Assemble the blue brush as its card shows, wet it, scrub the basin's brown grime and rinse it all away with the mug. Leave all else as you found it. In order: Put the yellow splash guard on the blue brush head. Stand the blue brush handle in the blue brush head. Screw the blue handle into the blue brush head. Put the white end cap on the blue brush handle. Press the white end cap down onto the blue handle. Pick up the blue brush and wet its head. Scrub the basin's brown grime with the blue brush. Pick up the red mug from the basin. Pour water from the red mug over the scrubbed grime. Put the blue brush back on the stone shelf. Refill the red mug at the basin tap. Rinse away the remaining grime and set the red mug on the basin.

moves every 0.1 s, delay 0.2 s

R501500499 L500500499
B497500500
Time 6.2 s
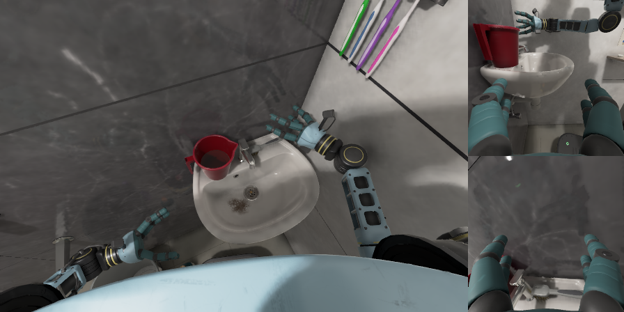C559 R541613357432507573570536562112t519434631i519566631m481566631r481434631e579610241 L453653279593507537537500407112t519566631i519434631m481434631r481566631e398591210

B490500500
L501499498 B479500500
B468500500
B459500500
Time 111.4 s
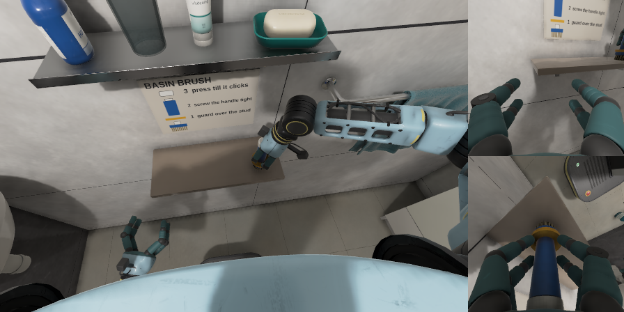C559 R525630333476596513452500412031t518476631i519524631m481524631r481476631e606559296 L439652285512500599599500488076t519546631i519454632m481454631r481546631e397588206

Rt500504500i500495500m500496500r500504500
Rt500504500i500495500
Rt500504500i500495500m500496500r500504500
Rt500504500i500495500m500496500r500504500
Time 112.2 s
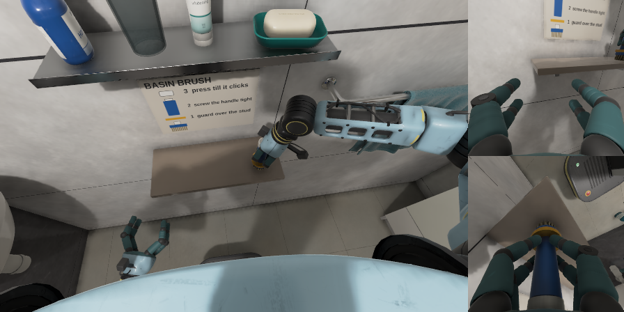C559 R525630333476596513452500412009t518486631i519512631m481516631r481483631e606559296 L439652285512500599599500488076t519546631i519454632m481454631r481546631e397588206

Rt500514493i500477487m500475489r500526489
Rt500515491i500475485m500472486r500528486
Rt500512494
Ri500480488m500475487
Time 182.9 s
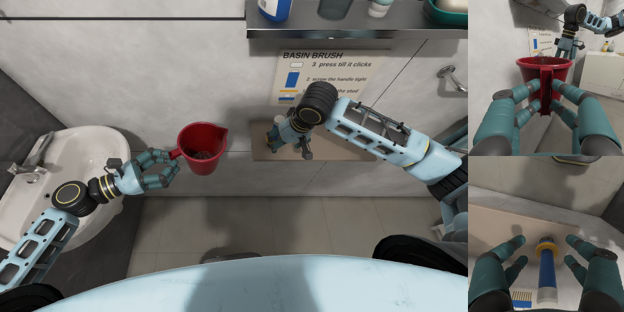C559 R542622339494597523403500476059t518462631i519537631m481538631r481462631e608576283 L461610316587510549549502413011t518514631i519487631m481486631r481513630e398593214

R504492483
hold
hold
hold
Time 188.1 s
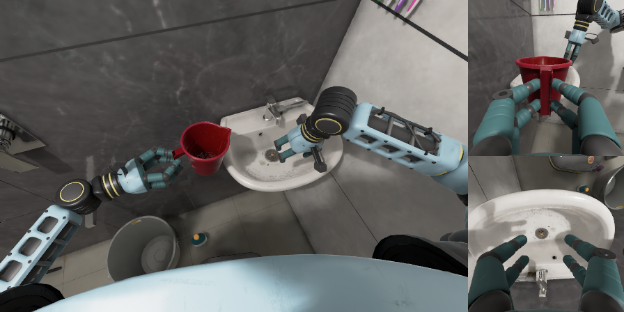C559 R545617330494597522403500476053t518465631i519535631m481535631r481465631e614572280 L465610317587512547548501412011t519513631i519487631m481486631r481513630e397593217

R500481539500498500500t500502500i500498500m500498500r500503500 L545500509496506507500
R499482539500497500500 L545499509496506507500
R498483540r500497501 L545499509496506507500
R496487539501498500500 L545500509497506507500
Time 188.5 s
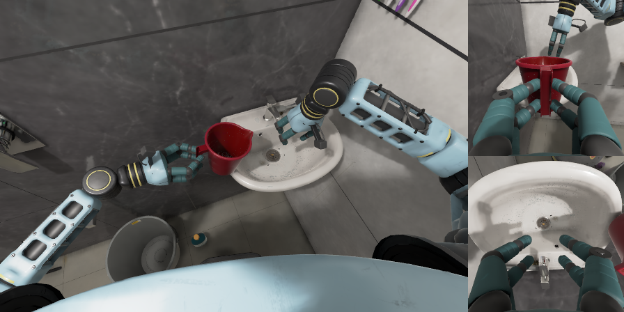C559 R545611342494598521404499473040t518471631i519527631m481527630r481473630e609573286 L479611320589521541541501409011t519513631i519487631m481486631r481513630e396595229

R494491538501498500500 L545501509497506507500
R492496536501498499500 L544503510497505506500
R490500534501498499500 L542504511497504506500
R489503532 L538507512497504505500
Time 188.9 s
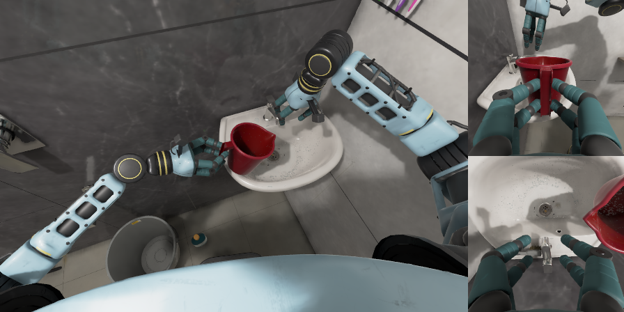C559 R544606356493598521404499471044t518470631i519530631m481530631r481470631e601572294 L495611323589530533535500406011t519513631i519487631m481486631r481513630e401598243

R487505531501499500500 L534510512497503505500
R487506531501499500500 L531513513498501505500
R486507531501498500500 L528514513499500504500
R488506527 L525515513499500504500
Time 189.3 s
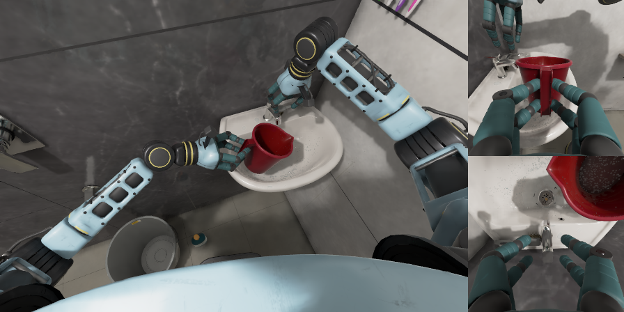C559 R540607368493598520405500469044t518470631i519530631m481530631r481470631e592571300 L509614327589537528530498405011t519513631i519487631m481486631r481513630e410601254

R490505522 L522514511499500503500
R494503514 L515509507
hold
hold
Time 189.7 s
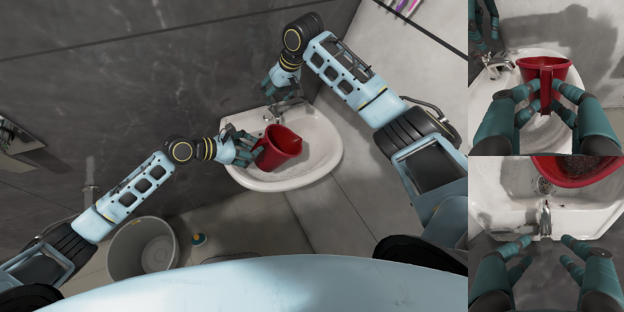C559 R536609378493598520406500467044t518470631i519530631m481530631r481470631e583570305 L518619332587541526530498405011t519513631i519487631m481486631r481513630e419602260

R499499498
L499499499
hold
hold
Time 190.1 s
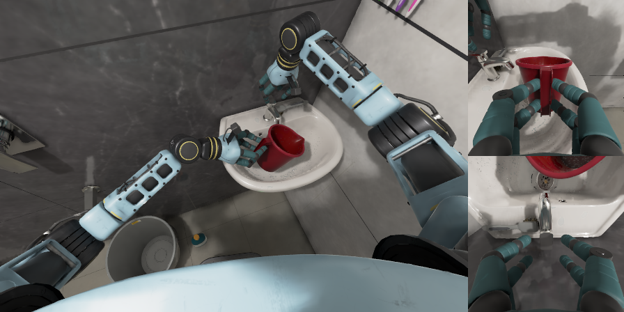C559 R535610380493598521406500467044t518470631i519530631m481530631r481470631e582569306 L520620333587542526530498405011t519513631i519487631m481486631r481513630e421602261

L499500500
R499499499 L498500500
hold
hold
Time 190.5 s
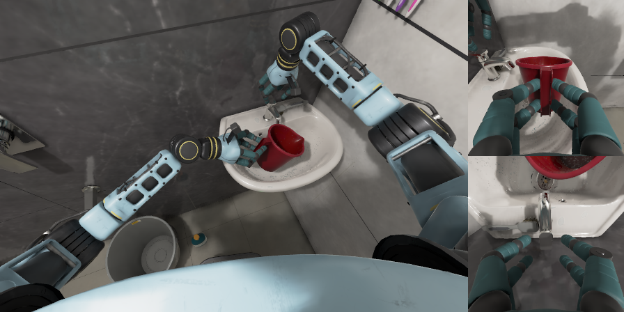C559 R535610380493598521406500467044t518470631i519530631m481530631r481470631e582569306 L520621333587542526530498405011t519513631i519487631m481486631r481513630e421602261

hold
hold
R500502499 L500506499
R500504499 L500514500500500501500
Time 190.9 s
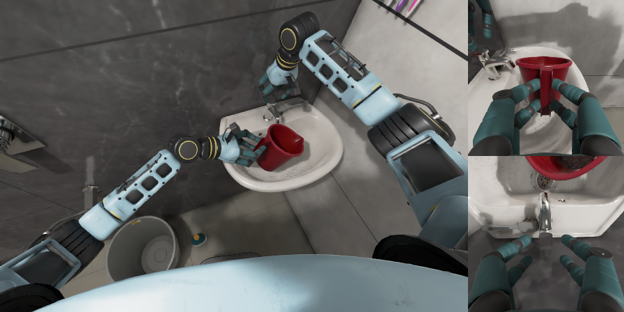C559 R535610380493598521406500467044t518470631i519530631m481530631r481470631e581569306 L520621334587542527530498405011t519513631i519487631m481486631r481513630e421602261

R499506499 L501520501
R499506499 L501522501
R499506499500499500500 L500522502
R499506499 L499520503
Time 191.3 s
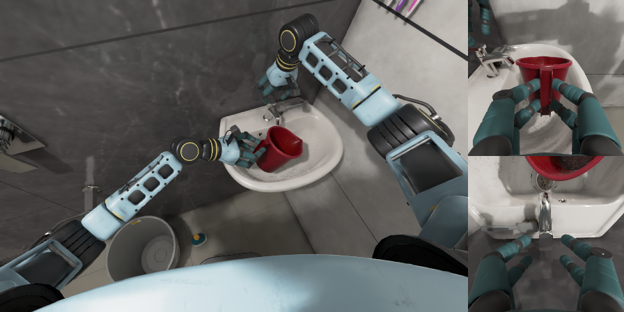C559 R535611380493598521406500467044t518470631i519530631m481530631r481470631e581570306 L520625334587543526530498405011t519513631i519487631m481486631r481513630e422603261

R499506499 L498516506
R499506499 L496511509
R499506499 L495506512
R499506500 L494503513
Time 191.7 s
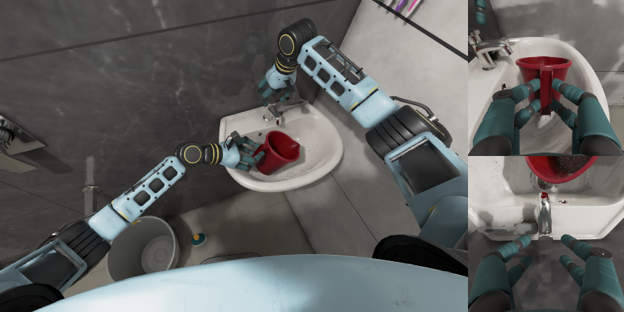C559 R534614381492598521406500466044t518470631i519530631m481530631r481470631e581571306 L520632336587543526530498405011t519513631i519487631m481486631r481513630e424604261

R499506500 L495501513
R499506499 L494501513
R499506499 L494501513
R500505499 L495502512
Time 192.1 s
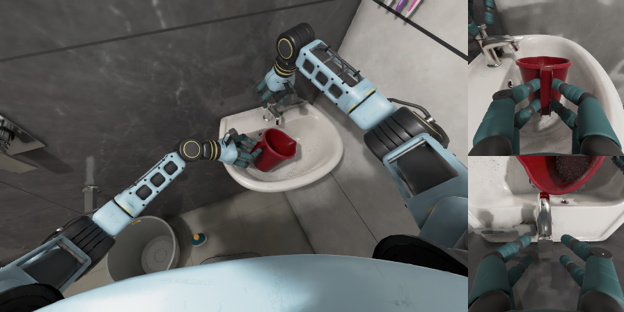C559 R534616381492598521406500466044t518470631i519530631m481530631r481470631e580571306 L518634340587543526530498405011t519513631i519487631m481486631r481513630e426603263

R500503499 L497500508
hold
hold
L499499499
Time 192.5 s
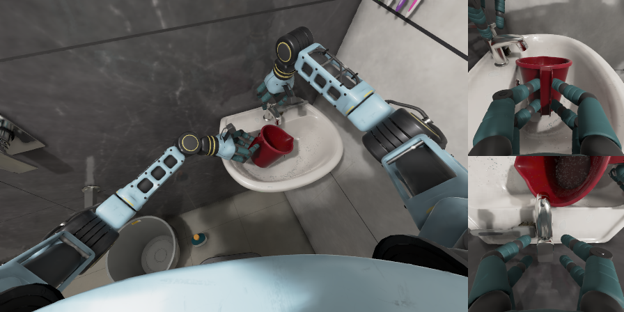C559 R534618381492598521406500466044t518470631i519530631m481530631r481470631e580572305 L517635345587543526530498405011t519513631i519487631m481486631r481513630e428602266

hold
Rt500505500i500495500m500495500r500505500
hold
Rt500505500i500495500m500495500r500505500
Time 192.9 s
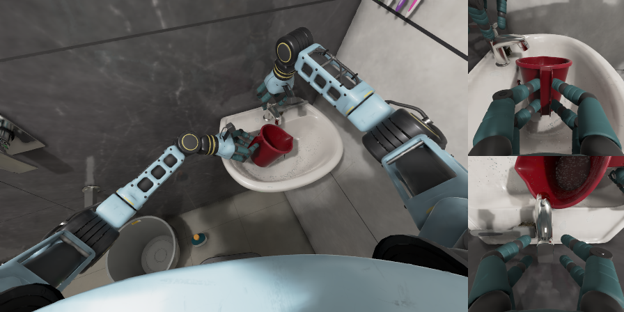C559 R534618381492598521406500466044t518470631i519530631m481530631r481470631e580572305 L517635345586543526530498405011t519513631i519487631m481486631r481513630e428602266

Rt500505500i500495500m500495500r500505500
Rt500505500i500494500m500495500r500505500
Rt500505500i500495500m500495500r500505500
Rt500505500i500495500m500495500r500505500
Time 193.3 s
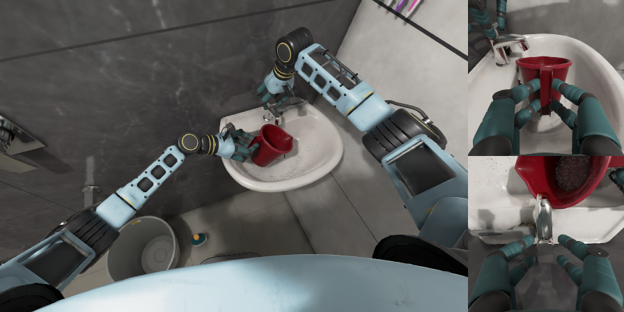C559 R534618381492598521406500466032t518476631i519525631m481525631r481476631e580572305 L517635345586543526530498405011t519513631i519487631m481486631r481513630e428602266

Rt500505500i500495500m500495500r500505500
Rt500505500i500495500m500495500r500501500
Rt500501500i500495500m500499500
Rt500501499i500499499m500498499r500502499
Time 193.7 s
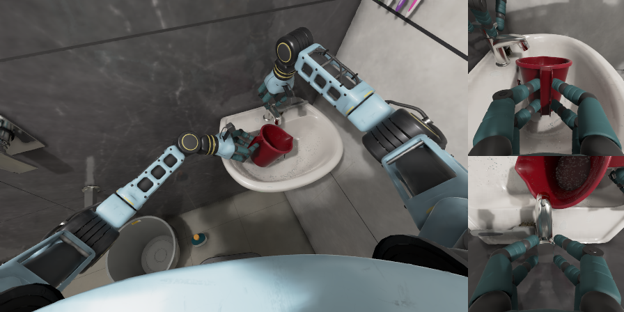C559 R534618381492598521406500466020t518482631i519518631m481519631r481480632e580572305 L516635345586543526530498405011t519513631i519487631m481486631r481513630e428602266

Rt500506498i500493497m500491497r500511497
Rt500511496i500486494m500484494r500518494
Rt500514495i500481492m500479492r500522491
Rm500479491
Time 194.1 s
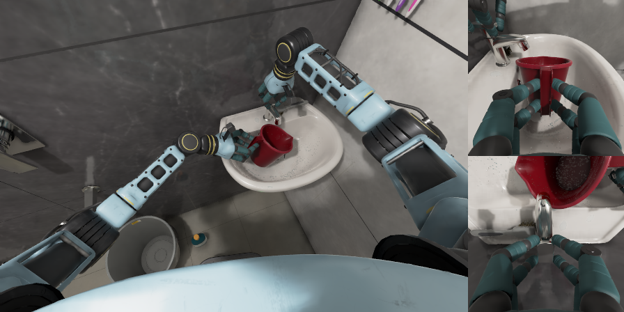C559 R534618381492598521406500466016t518483631i519516631m481518631r481480631e580572305 L516635345586543526530498405011t519513631i519487631m481486631r481513630e428602266

hold
hold
R499498499500505500500m500480492
R499498499500511500500
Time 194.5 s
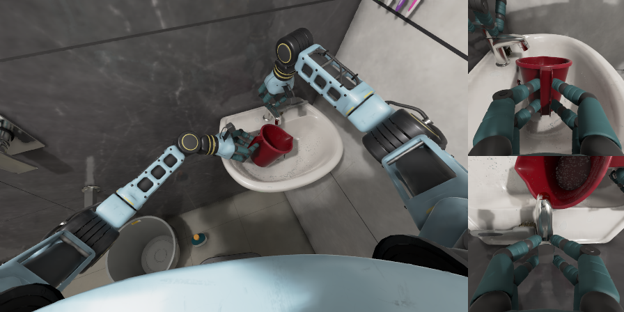C559 R534619381492598521406500466012t519486631i519514630m481517631r481482631e580572305 L516635345586543526530498405011t519513631i519487631m481486631r481513630e428602266

R499498499500517499500
R499498499500521499500
R499498499500523500500
R499498499500525500500
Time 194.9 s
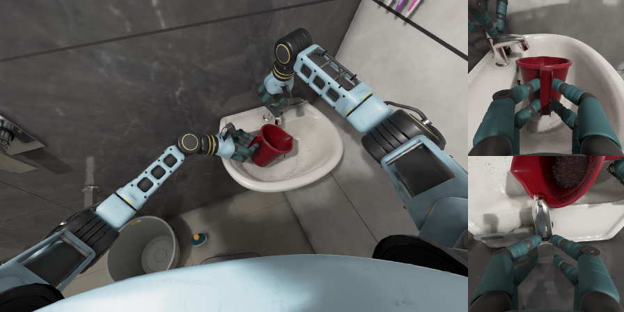C559 R534619381495597522403500476012t519486631i519514630m481517631r481482631e579573305 L516635345586543526530498405011t519513631i519487631m481486631r481513630e428602266

R500498499499525500500
R500498499499524500500
R500498499500521500500
R500498499500518500500
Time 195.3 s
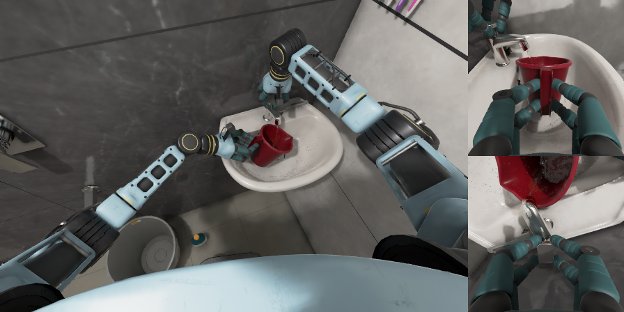C559 R534619381501597522400500505012t519486631i519514630m481517631r481482631e577573306 L516635345586543526530498405011t519513631i519487631m481486631r481513630e428602266

R500498499500512500500
hold
hold
hold
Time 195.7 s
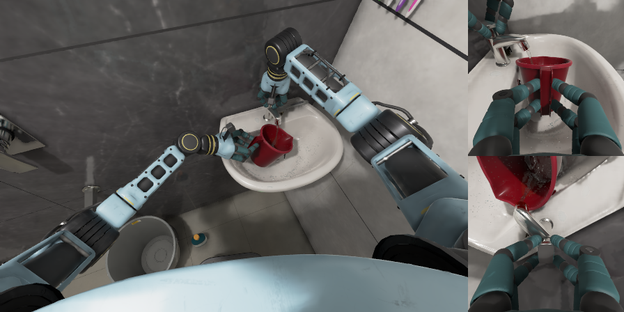C559 R535619381506597522404500526012t519486631i519514630m481517631r481482631e575573306 L517635345586543526530498405011t519513631i519487631m481486631r481513630e428602266

hold
hold
hold
hold
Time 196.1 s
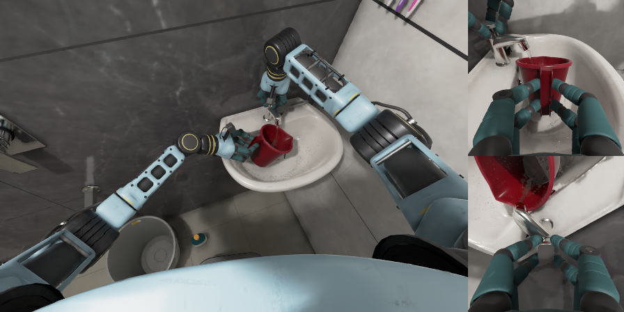C559 R535619381506597522404500528012t519486631i519514630m481517631r481482631e575574306 L517635345586543526530498405011t519513631i519487631m481486631r481513630e428602266

hold
hold
hold
Lt499475487i501539472m501541467r501462473
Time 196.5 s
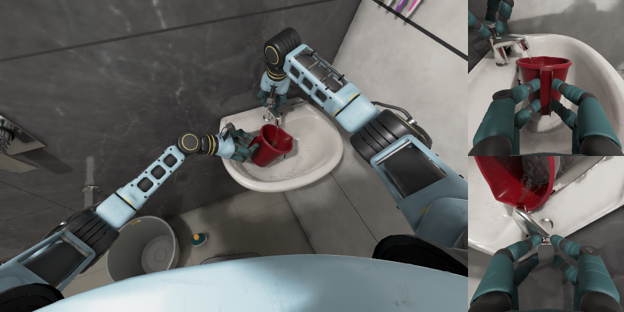C559 R535619381506597522404500528012t519486631i519514630m481517631r481482631e575574306 L517635345586543526530498405011t519513631i519487631m481486631r481513630e428602266

hold
hold
hold
hold
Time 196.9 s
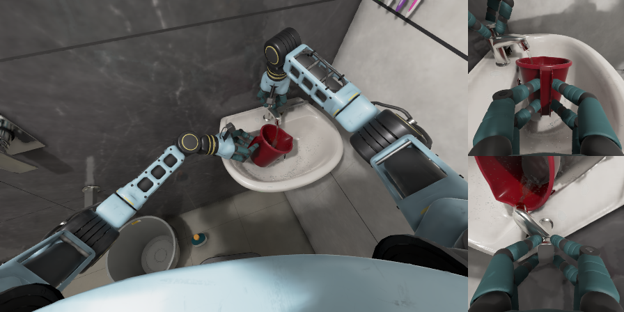C559 R535619381506597522404500528012t519486631i519514630m481517631r481482631e575574306 L517635345586543526530498405011t518514631i519487631m481487631r481513630e428602266

hold
hold
hold
hold
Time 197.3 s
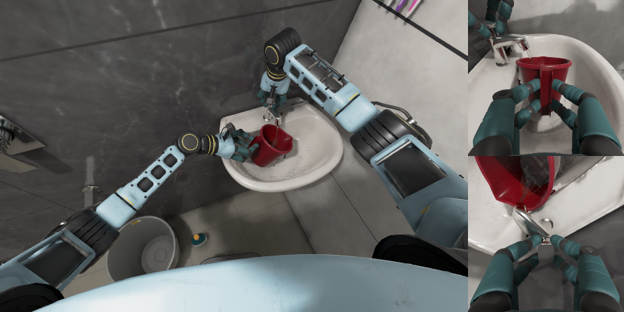C559 R535619381506597522404500528012t519486631i519514630m481517631r481482631e575574306 L517635345586543526530498405011t518514631i519487631m481487631r481513630e428602266

hold
hold
hold
hold
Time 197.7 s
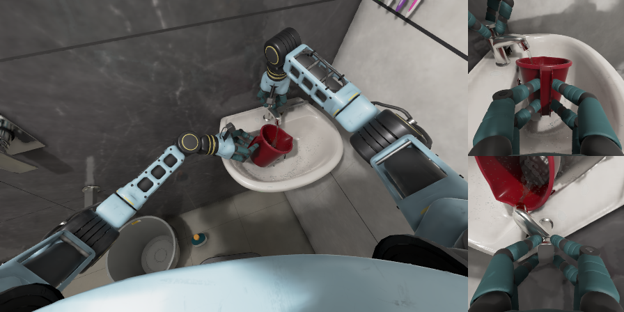C559 R535619381506597522404500528012t519486631i519514630m481517631r481482631e575574306 L517635345586543526530498405011t518514631i519487631m481487631r481513630e428602266

hold
hold
hold
hold
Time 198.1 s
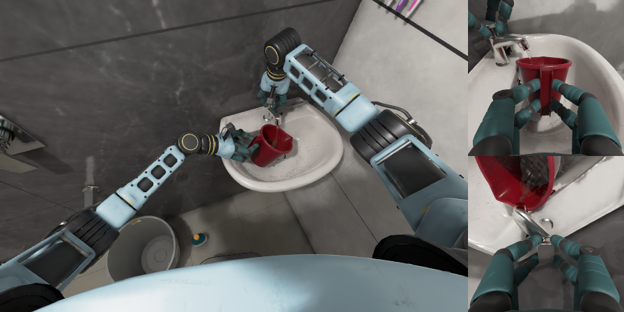C559 R535619381506597522404500528012t519486631i519514630m481517631r481482631e575574306 L517635345586543526530498405011t518514631i519487631m481487631r481513630e428602266

Ri501484493m501479491
hold
hold
hold
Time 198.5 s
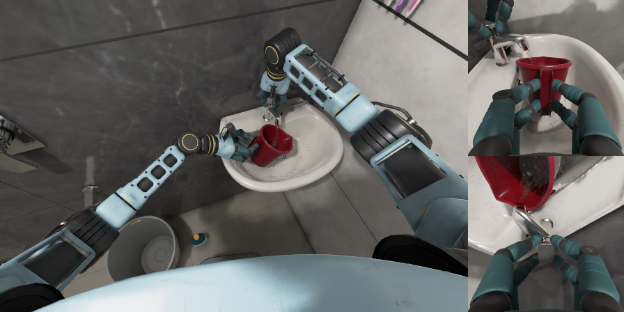C559 R535619381506597522404500528012t519486631i519514630m481517631r481482631e575574306 L517635345586543526530498405011t518514631i519487631m481487631r481513630e428602266

hold
hold
hold
hold
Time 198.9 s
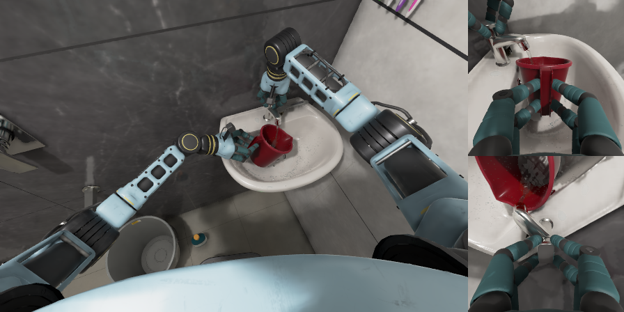C559 R535619381506597522404500528012t519486631i519514630m481517631r481482631e575574306 L517635345586543526530498405011t518514631i519487631m481487631r481513630e428602266

hold
hold
hold
hold
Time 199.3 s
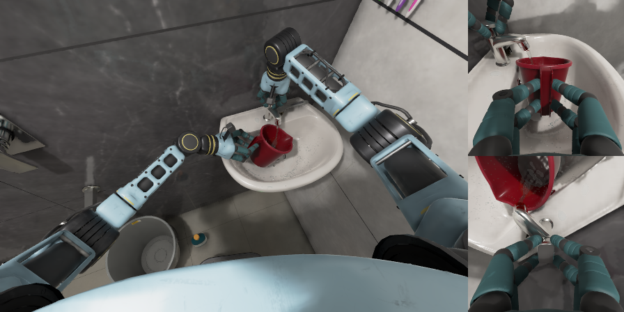C559 R535619381506597522404500528012t519486631i519514630m481517631r481482631e575574306 L517635345586543526530498405011t518514631i519487631m481487631r481513630e428602266

hold
hold
hold
hold
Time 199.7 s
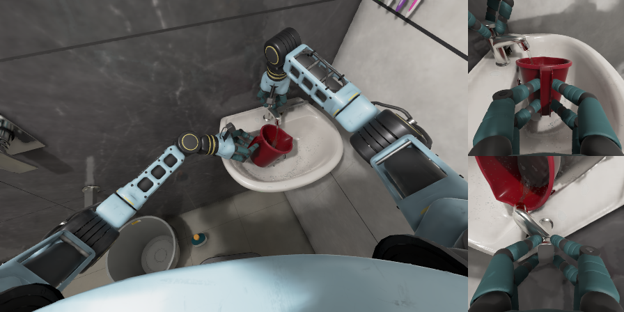C559 R535619381506597522404500528012t519486631i519514630m481517631r481482631e575574306 L517635345586543526530498405011t518514631i519487631m481487631r481513630e428602266

hold
hold
hold
hold
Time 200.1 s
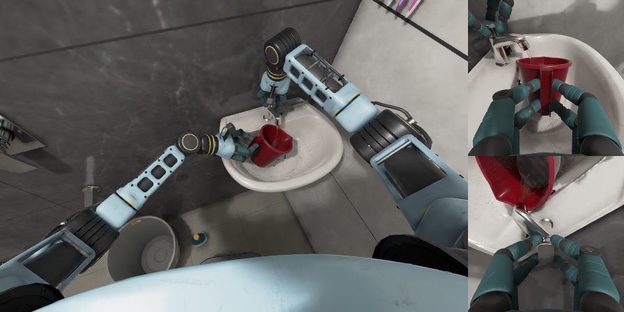C559 R535619381506597522404500528012t519486631i519514630m481517631r481482631e575574306 L517635345586543526530498405011t518514631i519487631m481487631r481513630e428602266

hold
hold
hold
hold
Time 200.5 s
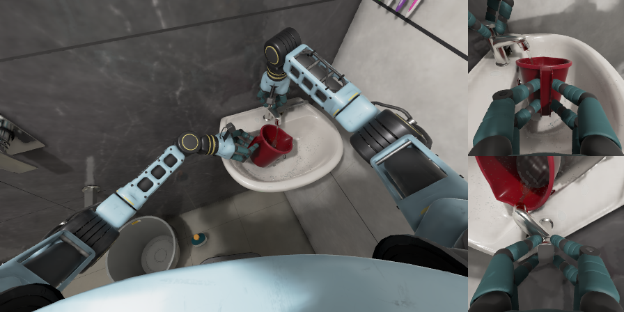C559 R535619381506597522404500528012t519486631i519514630m481517631r481482631e575574306 L517635345586543526530498405011t518514631i519487631m481487631r481513630e428602266

hold
hold
hold
hold
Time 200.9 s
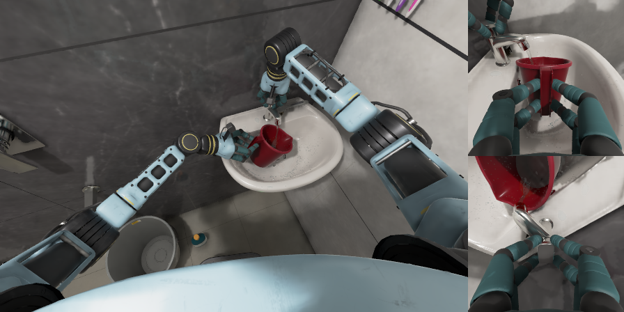C559 R535619381506597522404500528012t519486631i519514630m481517631r481482631e575574306 L517635345586543526530498405011t518514631i519487631m481487631r481513630e428602266

hold
hold
R500498499500494500500
R500498499500488500500
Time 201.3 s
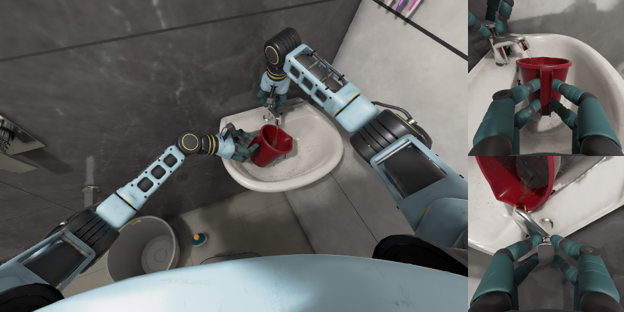C559 R535619381506597522404500528012t519486631i519514630m481517631r481482631e575574306 L517635345586543526530498405011t518514631i519487631m481487631r481513630e428602266

R500498499499482500500
R500498499499478500500
R500498499499475500500
R500498499500473500500
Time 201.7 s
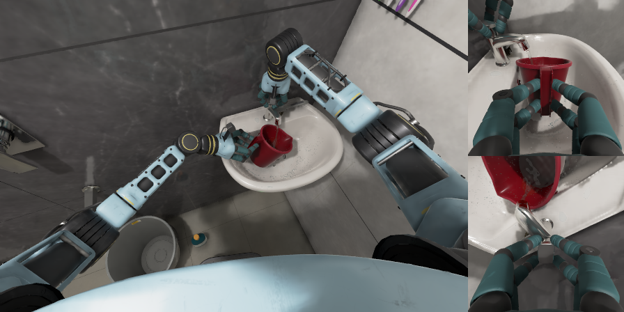C559 R534619381504597522402500517011t519486630i519514630m481517631r481482631e576574306 L517635345586543526530498405011t518514631i519487631m481487631r481513630e428602266

R499498499500473500500
R499498499500474500500t499510496i501484493m501479491r501520492
R499498499500477499500
R499498499500480499500i501484493m501479491r501520492
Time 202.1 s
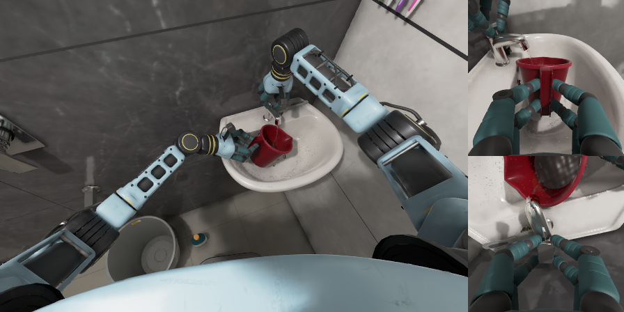C559 R534619381497598522401500487011t519486630i519514631m481517631r481482631e578573305 L516635345586543526530498405011t518514631i519487631m481487631r481513630e428602266

R499498499500487500500i501484493m501479491r501520492
Ri501484493m501479491r501520492
Rt500510496i501484493m501479490r501521492
hold
